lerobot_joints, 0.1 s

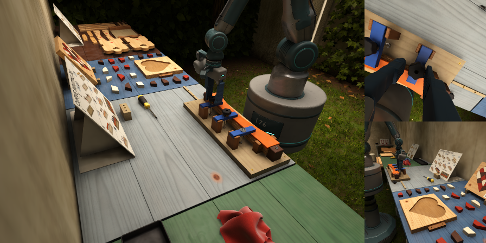R joints 41 16 138 -1 26 153, 297 -230 107, 0 0 -100, -22 -98 0, 45. Torso joints 173. Base. Camera 1054 259 597, -62 -53 -58, -66 75 3
{"j1.pos": 40.6, "j2.pos": 16.4, "j3.pos": 138.0, "j4.pos": -0.6, "j5.pos": 25.6, "j6.pos": 152.8, "grip.pos": 50, "t1.pos": 172.7, "forward.pos": 0.0, "left.pos": 0.0, "turn_left.pos": 0.0}

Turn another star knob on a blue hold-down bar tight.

{"j1.pos": 39.4, "j2.pos": 17.1, "j3.pos": 136.6, "j4.pos": -0.5, "j5.pos": 26.2, "j6.pos": 121.8, "grip.pos": 50, "t1.pos": 172.8, "forward.pos": 0.1, "left.pos": 0.0, "turn_left.pos": 0.0}
